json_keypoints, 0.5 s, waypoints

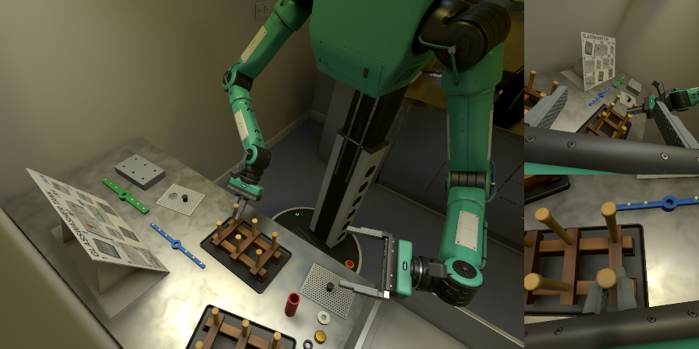R 504 -21 98, 59 24 -77, 38 -93 0, 12. L 466 362 317, 57 -82 -10, -77 -57 29, 110. Base. Camera 844 482 848, -49 -55 -68, -79 61 7
{"right": {"points": [434.0, -49.9, 190.3, 498.3, -5.9, 97.6, 510.5, -35.7, 97.5]}, "left": {"points": [398.1, 459.8, 329.4, 416.1, 324.7, 335.9, 516.0, 398.7, 297.9]}, "base": [0.0, 0.0, 0.000]}

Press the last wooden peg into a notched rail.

{"right": {"points": [434.4, -49.6, 164.7, 500.6, -11.6, 71.6, 508.2, -30.1, 71.6]}, "left": {"points": [398.7, 459.5, 329.5, 416.7, 324.4, 335.8, 516.6, 398.4, 297.9]}, "base": [0.1, 0.2, -0.001]}
